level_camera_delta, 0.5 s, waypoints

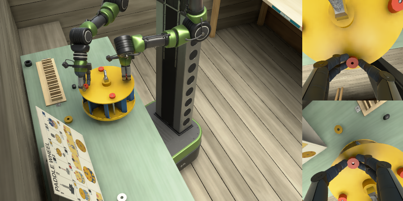R -311 1040 1122, 0 100 1, 9 -1 100, 19, tips 0 -19 145, 12 16 146, -12 18 146. L -123 1041 1194, 0 100 0, -8 0 100, 20, tips 0 20 145, 12 -17 146, -12 -17 146. Base. Camera 1230, 0 71 70, 100 1 0

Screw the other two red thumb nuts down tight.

R502496500500369500509t500496500i500504500m500505500 L500497500501376500510t500505500i500495500m500495500 B500500500
